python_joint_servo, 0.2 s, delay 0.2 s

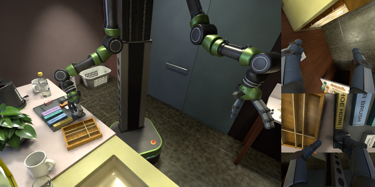R joints 81 -9 78 37 -89 58, 188 -467 78, 1 0 -100, -84 -55 -1, 35, tips 0 -26 145, 12 26 146, -12 25 147. L joints 0 37 56 0 -104 0, 727 221 305, 48 0 -88, -88 0 -48, 126, tips 0 75 145, 12 -74 147, -12 -74 147. Torso joints 821. Base. Camera 1002 -383 711, -78 32 -54, 35 94 6
right.servo_j([1.416, -0.152, 1.363, 0.638, -1.548, 1.019])
right.gripper.move(0.035)
right.move_thumb(0.000, -0.026, 0.145)
right.move_index(0.012, 0.026, 0.146)
right.move_middle(-0.012, 0.025, 0.147)
left.servo_j([0.000, 0.647, 0.974, 0.000, -1.819, -0.001])
left.gripper.move(0.126)
left.move_thumb(0.000, 0.075, 0.145)
left.move_index(0.012, -0.074, 0.147)
left.move_middle(-0.012, -0.074, 0.147)
torso.move(0.821)
base.move(0.000, 0.000, 0.000)

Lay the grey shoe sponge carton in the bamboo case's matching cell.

right.servo_j([1.604, -0.100, 1.269, 0.488, -1.681, 0.734])
right.move_middle(-0.012, 0.026, 0.146)
left.servo_j([0.000, 0.648, 0.972, 0.000, -1.818, 0.000])
